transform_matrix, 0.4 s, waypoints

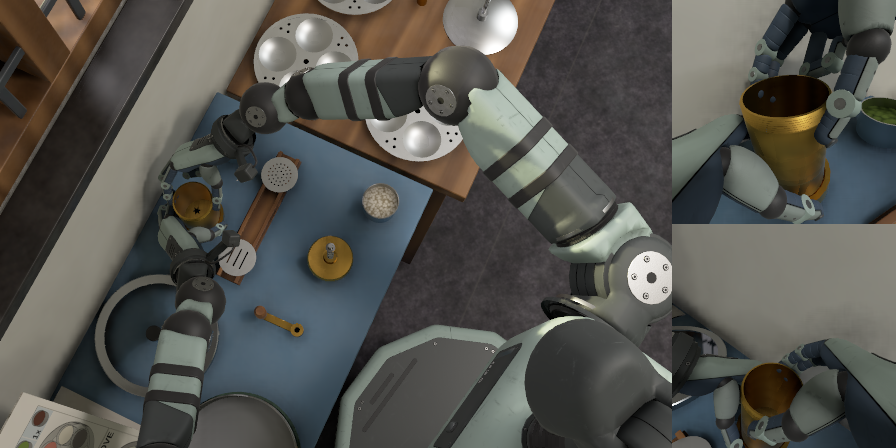R 609 -7 89, -27 55 -79, 91 42 -1, 52, tips 10 4 105, 20 69 105, 5 69 105, -9 36 47. L 606 -4 16, 10 -66 -74, -99 -17 2, 64, tips 11 0 105, 20 -76 106, 7 -77 105, -9 -36 46. Base. Camera 252 125 1272, 13 -19 -97, -80 -61 1
right matrix: -0.331 0.905 -0.266 0.609 0.723 0.425 0.545 -0.007 0.607 -0.012 -0.795 0.089; gripper: 0.052; thumb: 0.010 0.004 0.105; index: 0.020 0.069 0.105; middle: 0.005 0.069 0.105; ring: -0.009 0.036 0.047
left matrix: 0.137 -0.985 0.102 0.606 -0.728 -0.171 -0.664 -0.004 0.672 0.017 -0.741 0.016; gripper: 0.064; thumb: 0.011 0.000 0.105; index: 0.020 -0.076 0.106; middle: 0.007 -0.077 0.105; ring: -0.009 -0.036 0.046
base: 0.000 0.000 0.000

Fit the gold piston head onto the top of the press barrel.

right matrix: -0.312 0.916 -0.250 0.609 0.730 0.400 0.554 -0.006 0.608 -0.010 -0.794 0.090; gripper: 0.046; thumb: 0.010 0.003 0.105; index: 0.020 0.070 0.105; middle: 0.006 0.069 0.105
left matrix: 0.146 -0.983 0.114 0.607 -0.725 -0.185 -0.663 -0.004 0.673 0.014 -0.740 0.016; gripper: 0.049; thumb: 0.018 -0.040 0.099; index: 0.017 -0.058 0.105; middle: 0.005 -0.057 0.102; ring: -0.009 -0.036 0.047
